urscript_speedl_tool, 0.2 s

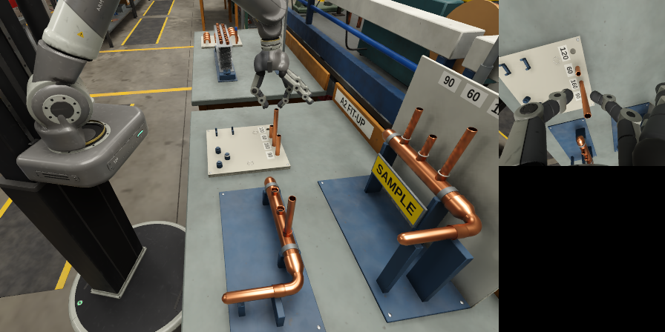R 79 433 837, 8 99 -10, 99 -10 -13, 30, tips 0 -28 176, 30 124 157, 0 25 178, -30 125 157. Camera 587, -1 66 75, 100 1 0

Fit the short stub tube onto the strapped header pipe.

speedl(in_tool([0.050, -0.027, 0.222, 0.00, 0.01, -0.08]), a=5)
rq_move(205)
set_thumb([0.000, 0.000, 0.000])
set_index([0.000, 0.000, 0.000])
set_middle([0.000, 0.000, 0.000])
set_ring([0.000, 0.000, 0.000])
